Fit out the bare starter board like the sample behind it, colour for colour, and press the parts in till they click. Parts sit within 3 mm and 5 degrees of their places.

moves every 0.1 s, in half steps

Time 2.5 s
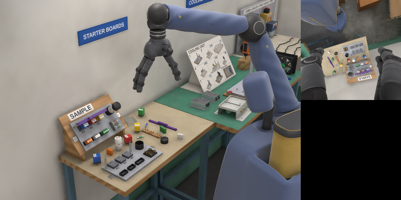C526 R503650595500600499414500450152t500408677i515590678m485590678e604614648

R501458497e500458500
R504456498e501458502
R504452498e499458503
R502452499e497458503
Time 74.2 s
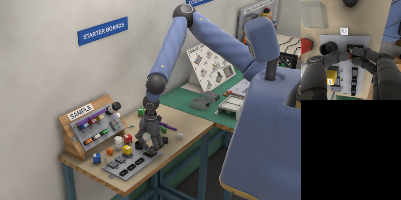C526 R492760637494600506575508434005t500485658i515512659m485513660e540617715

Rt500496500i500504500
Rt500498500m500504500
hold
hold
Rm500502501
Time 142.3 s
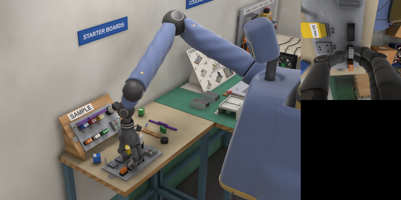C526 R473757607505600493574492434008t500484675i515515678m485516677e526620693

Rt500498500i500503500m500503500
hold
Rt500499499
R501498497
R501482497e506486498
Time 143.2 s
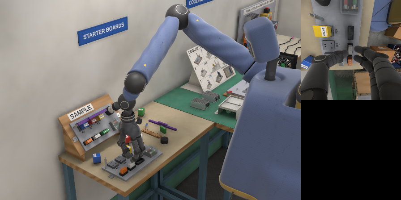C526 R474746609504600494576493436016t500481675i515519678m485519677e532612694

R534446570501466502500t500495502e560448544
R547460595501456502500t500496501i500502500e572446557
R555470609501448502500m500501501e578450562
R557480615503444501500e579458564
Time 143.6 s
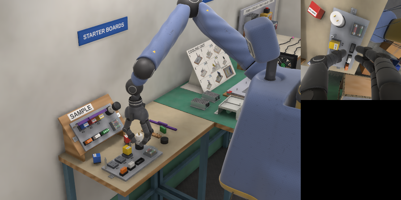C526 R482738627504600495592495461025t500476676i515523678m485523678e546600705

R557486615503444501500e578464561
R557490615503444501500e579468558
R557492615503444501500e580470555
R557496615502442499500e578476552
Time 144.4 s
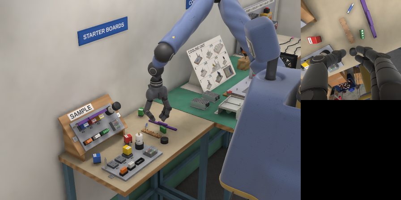C526 R506736677503600500591497540025t500475676i515523678m485523678e581590730

R541536581502460499500e536562580
R524556553502472499500e508578575
R514564527502484499500e483568548
R505556507
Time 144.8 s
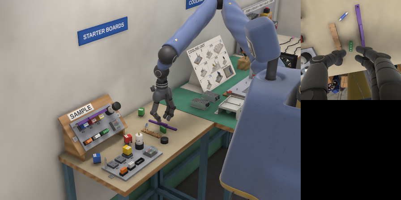C526 R512747690504600501581496559025t500475676i515523678m485523678e584603744

R501536497
R500518496
hold
hold
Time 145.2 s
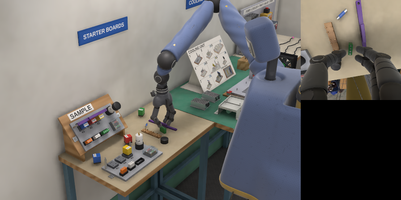C526 R512753690504600502580496559025t500475676i515523678m485523678e582606745

hold
hold
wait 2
R498496496
hold
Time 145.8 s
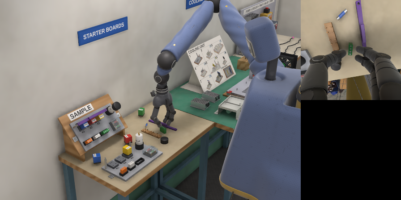C526 R512753690504600502580496559025t500475676i515523678m485523678e582606745

R500498496
hold
hold
hold
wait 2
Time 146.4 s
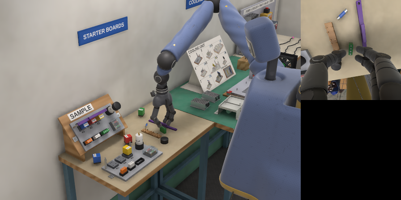C526 R512753690504600502580496559025t500475676i515523678m485523678e581606745

R499514498
R500530500503498501500
R500536500
R502528499e487536516
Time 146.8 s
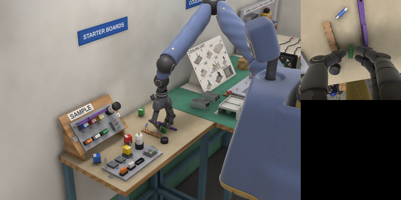C526 R511758690503600503580496560025t500475676i515523678m485523678e579609745

R501514497e494530518
R501504497
hold
Rt500503500i500497500m500495499
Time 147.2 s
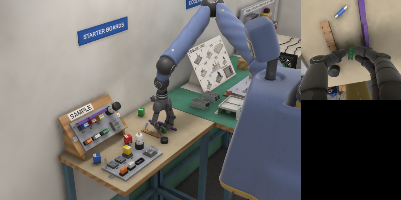C526 R512760690503600503580496560025t500475676i515523678m485523678e578612747

R501498497t500504500i500496500m500494499
Rt500504500
Rt500504500i500496500m500495500
Rt500504500i500496500m500496500
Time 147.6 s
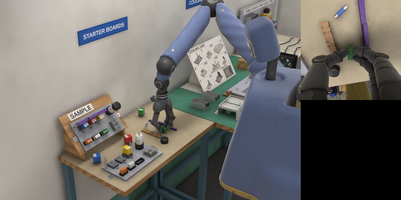C526 R512760690503600503580496560015t500480676i515519678m485517678e578612747

Rt500504500i500496500m500496500
Rt500504500i500496500m500496500
Rt500499500i500501500m500501500
Rt500513494i500491496m500490496
Rt500526487i500480491m500480491
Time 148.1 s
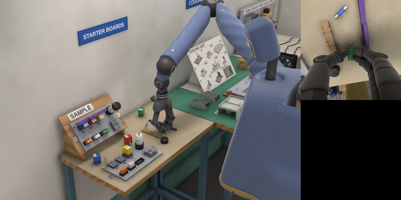C526 R512760690503600503580496560011t500482676i515516678m485515678e578612747

Rt500535480i500472487m500472486
Rt500533481i500473487
Rm500472486
hold
hold
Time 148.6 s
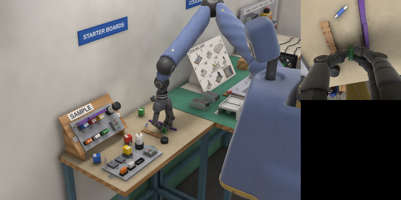C526 R512760690503600503580496560007t500485675i515515677m485514677e578612747

R501478497
R500458496
R496440486500506500500
R491432473500512500500
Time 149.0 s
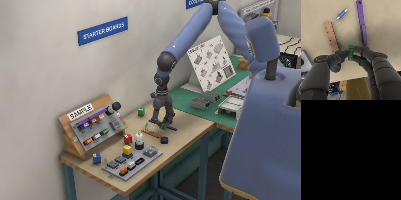C526 R511753689503600503581496559007t500485675i515515677m485514677e581609747

R479438450500526500500e489470470
R469452426500538500500e464478461
R460468400500550500500e439492454
R454476387500556500500e429502450
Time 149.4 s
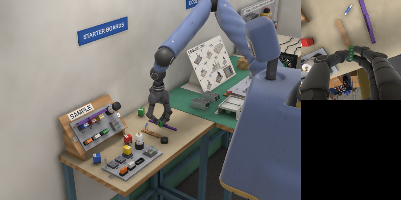C526 R505743676503600502593496537007t500485675i515515677m485514677e574603738

R452484381498560501500e424510448
R452488381498562501500e421516447
R452492381498562501500e419520443
R451496379498562501500e420526438
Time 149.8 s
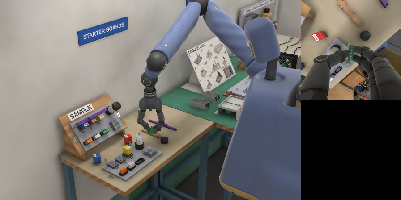C526 R495741651504600500600496494007t500485675i515515677m485514677e558605725

R452500381498562501500e422530438
R454504385498560501500e424534439
R458512396498554501500
R465520413498546501500
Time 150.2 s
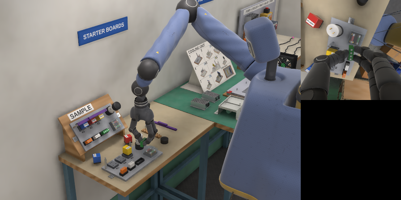C526 R486742628504600498588496453007t500485675i515515677m485514677e542611711

R476534438500532500500
R485544461500518500500
R492544482499508503500
R500534494499504503500
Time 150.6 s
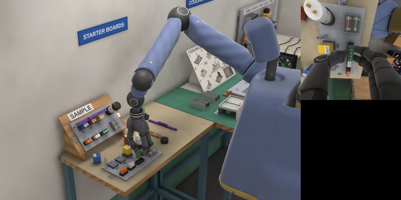C526 R482750618504600498580496440007t500485675i515515677m485514677e533619705

R502516499
hold
hold
hold
hold
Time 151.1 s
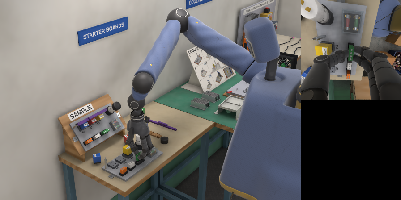C526 R482753618503600498579496439007t500485675i515515677m485514677e532621706

hold
R500500500
hold
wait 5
R500500496497500497500e501500502
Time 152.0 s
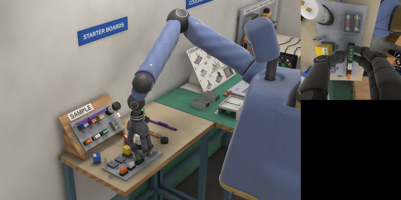C526 R482753619503600497579496439007t500485675i515515677m485514677e532621706

R502502495496498495500e499508507
R500502496e497512508
R501504497e498510505
R501506497e499504503
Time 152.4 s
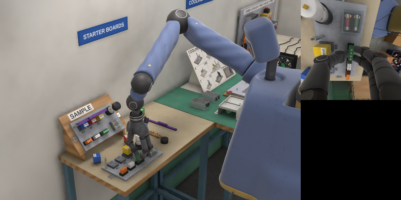C526 R482754618505600496580493440007t500485675i515515677m485514677e532622707

R501506497
R500508496t500532482m500471485
R499508498
R499504498
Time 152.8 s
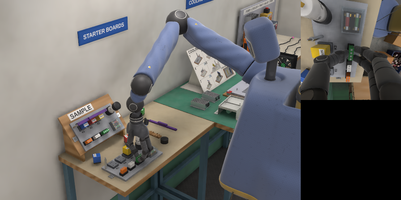C526 R482756618505600496580493440007t500485675i515515677m485514677e531623706

hold
hold
R501504497
R501510497
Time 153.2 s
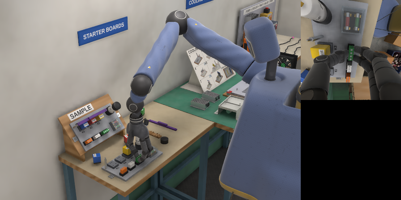C526 R482757618505600496580493440007t500485675i515515677m485514677e531623707

R501514497
R501512497
R501516497
R501522497
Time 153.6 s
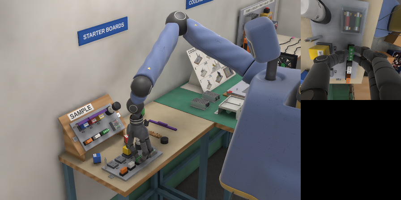C526 R482758618505600496580493440007t500485675i515515677m485514677e531624707

R501526497t500532481m500473487
R501530497
hold
R501530497500500500500
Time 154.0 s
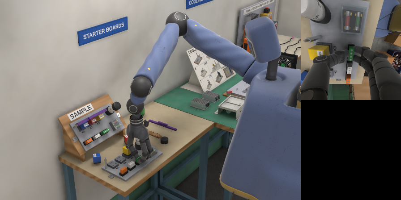C526 R482758618505600495580493440006t500485674i515515676m485514677e530625707

hold
hold
R501516497
R501504497
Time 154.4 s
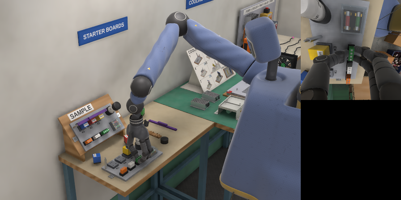C526 R482758618505600495580493440007t500485674i515515676m485514677e530625707

R501498497
R501492497
R501492497
R501492497
hold
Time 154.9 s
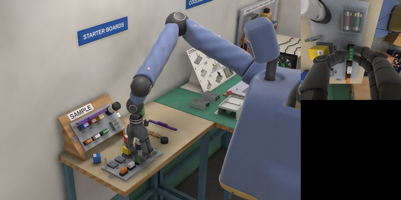C526 R482758618505600495580493440007t500485675i515515677m485514677e531625707

hold
R503496497t500517492i500486495m500486494
R503498497t500501500i500499500m500499500
Rt500499500i500502500m500501500
R503500497t500499500i500502500m500502500
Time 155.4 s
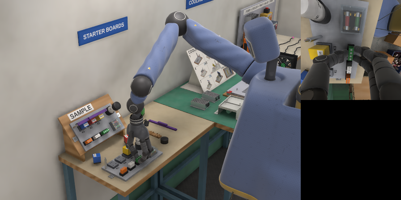C526 R482757618505600495580493440011t500482676i515516677m485515678e531625707

Rt500500499
hold
R501496497
R501482497
R499462498e513474499
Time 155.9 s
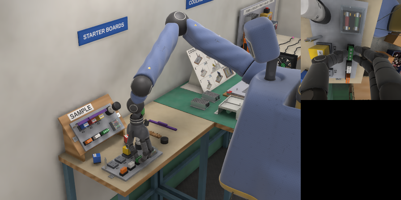C526 R482756618505600495580493440013t500481675i515517677m485516677e531624707

R494440496501496502500t500502499
R488430497503492501500m500502500
R490452496t500499501i500502500m500503500e506488500
R495482498t500497502i500503501m500504501e495522513
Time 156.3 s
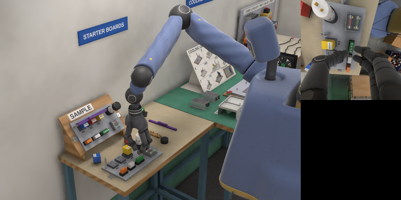C526 R481744618504600496582495443012t500482674i515517677m485517677e534617706

Rt500496502e488544523
Re487544521
R488492497503494501500t500491500i500508500m500508500
R461476495505478502500t500486500i500514500m500514500e493474462
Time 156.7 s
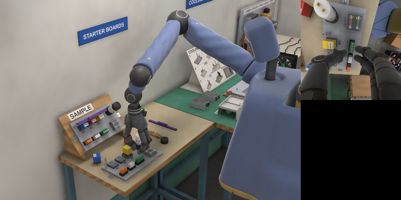C526 R479744618504600497582495444021t500477676i515521678m485521678e532623709

R432466494508464503500t500487500e488454431
R404470495512450502500e480454406
R385480494514440503500
R377488496516436502500
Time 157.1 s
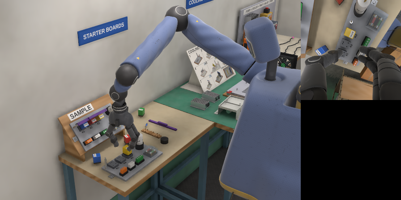C526 R461739618503600505597498474046t500465676i515533678m485533678e529614690

R380494499515436500500i500501500
R392502500515444500500e464510394
R411514501513454499500e465522413
R439530504509468501500e472526440
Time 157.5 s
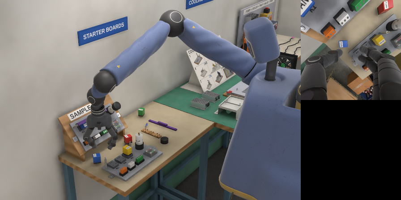C526 R438740618501599515599497514047t500464676i515534678m485534678e522615668

R464538507505480502500
R483540507503490503500
R496530506
R502516504
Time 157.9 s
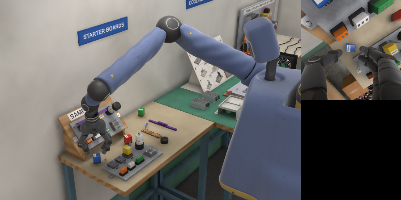C526 R433747619499598517597497523047t500464676i515534678m485534678e518619663

R503502501
hold
hold
hold
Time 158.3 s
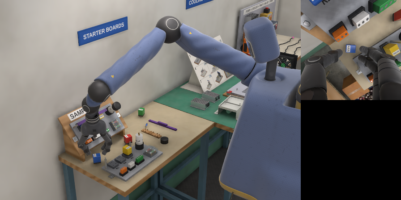C526 R433748619499598517597497523047t500464676i515534678m485534678e518619664

hold
R503498501
hold
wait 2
R502518504
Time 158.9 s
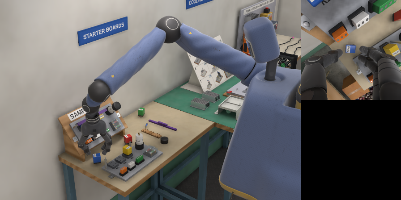C526 R433748620499598517597497523047t500464676i515534678m485534678e518619664

R501536508
R502544510500498500500
R501536508
R502520504
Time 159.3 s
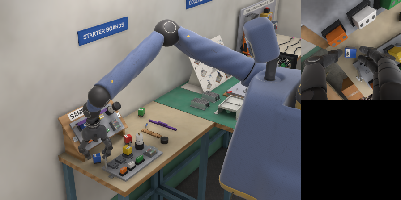C526 R433756622499598517597497524047t500464676i515534678m485534678e516624665

hold
R502498499
Rt500504500i500496500m500496500
Rm500495500
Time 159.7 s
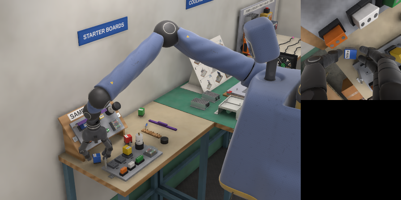C526 R433757622498598517597497524046t500465676i515534678m485533678e516625666

Rt500505500i500495500m500495500
Rt500504500i500496500m500495500
Rt500504500i500496500m500495500
Rt500504500i500496500m500495500
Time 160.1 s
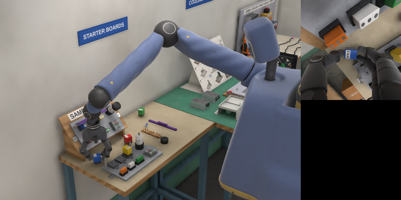C526 R433757622498598517597497524034t500471676i515528678m485527678e516625666

Rt500504500i500496500m500495500
Rt500499500i500496500m500500499
Rt500513495i500491497m500490496
Rt500527489i500481493m500479492
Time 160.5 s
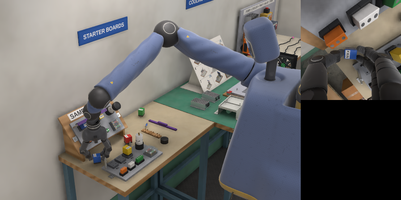C526 R433757622498598517597497524031t500471676i515525678m485525678e516625666

Rt500538481i500473488m500471488
Rt500536483i500473489
hold
hold
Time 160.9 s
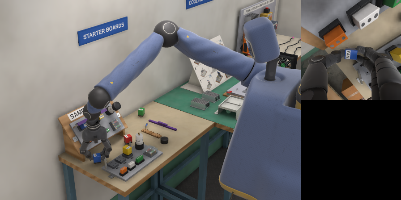C526 R433757622498598517597497524028t500474675i515525677m485524677e516625666

R503478497
R503458492500494500500
R506442489497478499500
R511440489496458495500
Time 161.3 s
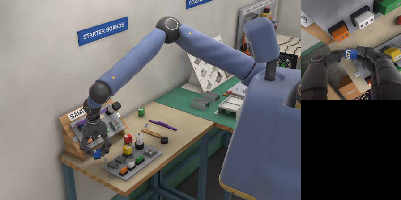C526 R433749620497599516594497534028t500474675i515525677m485524677e518620665

R513444490492434492500
R518452490491416493500e533444512
R520462491491406495500
R525468492491402495500
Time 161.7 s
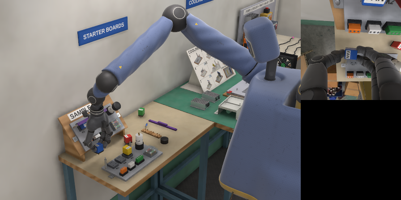C526 R436740618495599509557496582028t500474675i515525677m485524677e526608667

R528476488490400498500
R530478489491400499500
R535482490493400503500
R537484489493402505500e537458517
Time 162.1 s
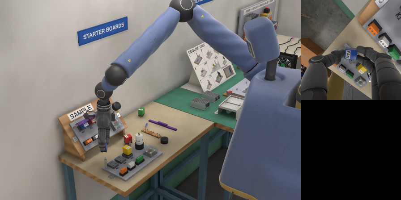C526 R443737616492600498489501599028t500474675i515525677m485524677e533598672

R536488487495402509500
R538496486496406510500
R536508487496418510500
R531522491497432508500
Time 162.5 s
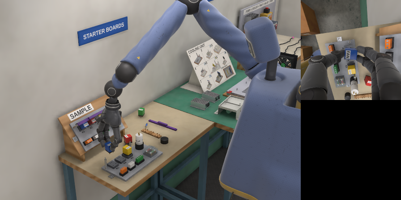C526 R450737613488599489432500573028t500474675i515525677m485524677e541590674

R521542493498456505500
R511556495499476503500
R503554497
R501538497
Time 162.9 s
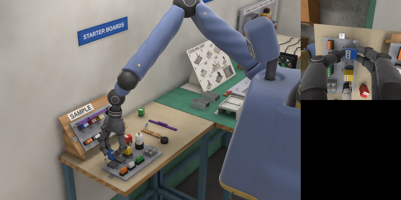C526 R452748613489598487421499561028t500474675i515525677m485524677e538594675

R503520497
hold
hold
hold
hold
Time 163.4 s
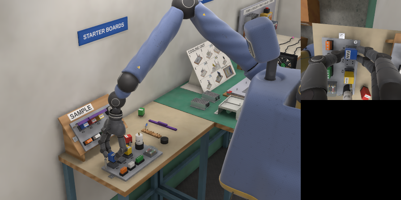C526 R452749613489598487421499562028t500474675i515525677m485524677e536595675

hold
R499498498
hold
R501498497501498502500
hold
R501496497500500500500i500472488m500472489
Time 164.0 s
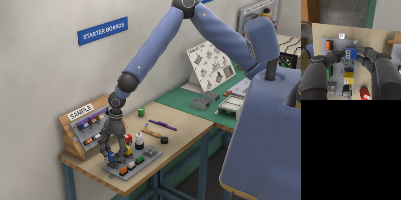C526 R452749612488598487421498561028t500474675i515525677m485524677e536595675

hold
hold
hold
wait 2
R500502500
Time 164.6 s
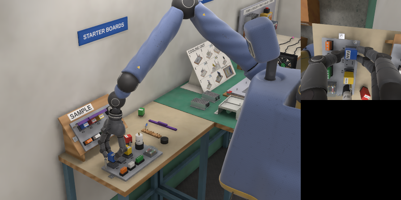C526 R452749612488598487421499561028t500474675i515525677m485524677e536595675

R500508500497500499500
R500510500
R500508500
R501508497
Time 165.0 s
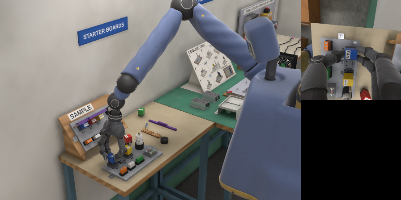C526 R451751613489598486421500561028t500474675i515525677m485524677e535597676

R503506497
R503506497
hold
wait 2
R501510497
